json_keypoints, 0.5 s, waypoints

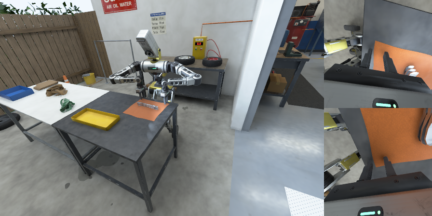R 272 -92 22, 0 0 -100, 99 -17 0, 32. L 313 191 21, 0 0 -100, 99 -16 0, 32. Base. Camera 1409 574 701, -78 -31 -54, -32 94 -7
{"right": {"points": [272.6, -92.0, 141.6, 246.3, -87.9, 21.7, 297.9, -96.5, 21.5]}, "left": {"points": [312.9, 191.3, 141.4, 338.6, 186.9, 21.4, 287.0, 195.4, 21.5]}, "base": [0.0, 0.0, 0.000]}

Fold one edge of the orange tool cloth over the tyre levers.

{"right": {"points": [278.8, -92.1, 131.1, 261.5, -89.6, 11.0, 297.3, -95.6, 11.2]}, "left": {"points": [320.2, 190.1, 131.2, 338.6, 186.8, 11.2, 301.9, 192.9, 11.2]}}
